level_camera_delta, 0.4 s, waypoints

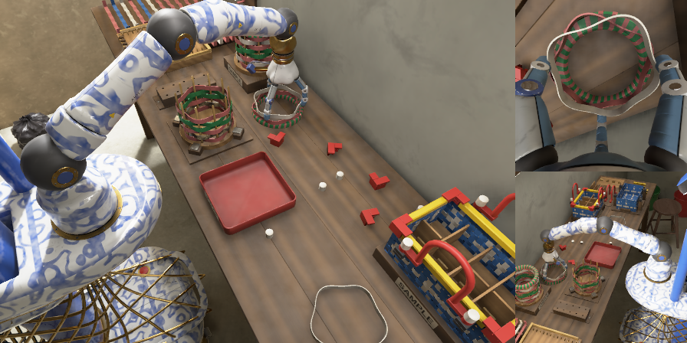R 65 714 863, 2 100 0, 58 -1 81, 137, tips 0 -81 147, 74 44 144, -54 33 147. Base. Camera 757, -1 77 63, 100 1 0

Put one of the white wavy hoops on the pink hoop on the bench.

R500500500500499500503t500498500i501501500m498501500 B500500500
